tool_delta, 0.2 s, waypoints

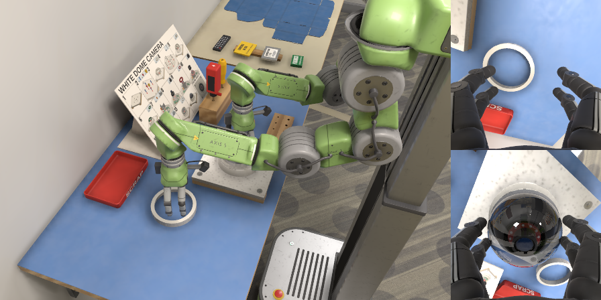R 63 929 909, 0 100 -1, 29 -1 -96, 112, tips 18 -66 147, 18 62 147, -18 63 147, -18 -66 147. L -117 921 696, 1 100 0, 1 0 -100, 91, tips 19 54 147, 18 -53 147, -18 -53 147, -18 53 147. Base. Camera 1042, 1 72 69, 100 -2 0

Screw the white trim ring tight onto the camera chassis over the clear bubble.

R500500466500500500510t500497500i500506500m500506500r500497500 L491482518500499467532t500518500i500481500m500481500r500519500 B500500500
